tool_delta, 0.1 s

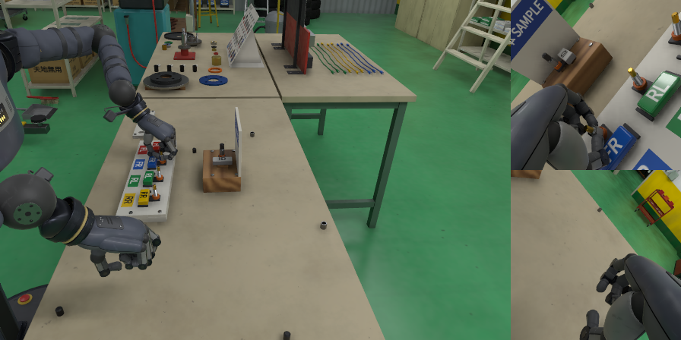R -196 497 474, 6 100 2, 87 -6 48, 15, tips 17 26 106, 17 68 108, 7 44 74, -10 40 66, -21 39 59. L -255 584 989, 4 100 0, -97 4 26, 3, tips 18 -33 106, 18 -58 108, 7 -44 71, -10 -40 63, -21 -39 57. Base. Camera 621, 2 52 85, 100 -3 0

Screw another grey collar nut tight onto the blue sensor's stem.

R499500500500500500499t500499501i500500500m500500500r500500500l500500500 L501499500501503538497t501491496i502510496m500500498r500500498l500499498 B500500500
